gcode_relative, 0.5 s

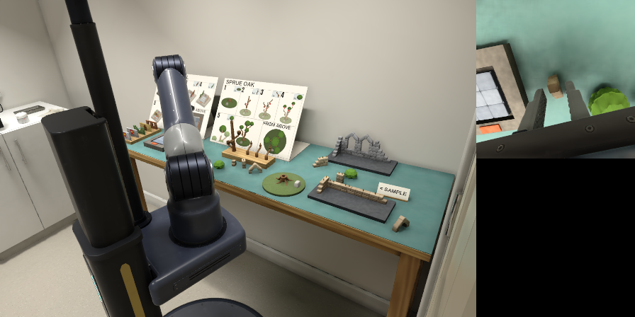R 310 552 38, 0 0 -100, 36 -93 0, 30. Base. Camera -256 -647 598, 53 72 -46, 78 -62 -7

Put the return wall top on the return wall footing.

G91 G1 X-0.1 Y0.3 Z-12.9
